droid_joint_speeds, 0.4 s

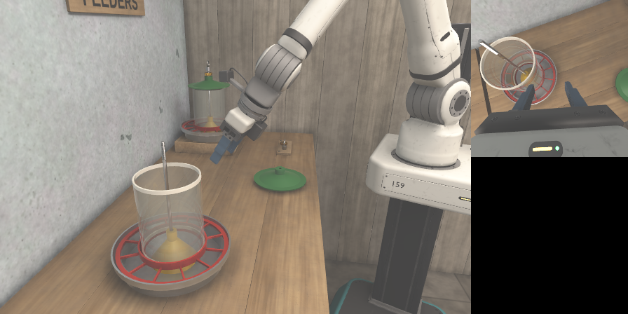R joints 33 23 115 -54 31 -85, 464 -379 1031, 6 -54 -84, -99 -11 0, 62. Torso joints 547. Base. Camera 1032 21 1296, -78 -51 -37, -54 84 -1

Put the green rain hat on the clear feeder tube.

[0.23, -0.10, 0.46, -0.38, -0.03, 0.77, 0.44, 0.000, 0.000, 0.000, 0.000]
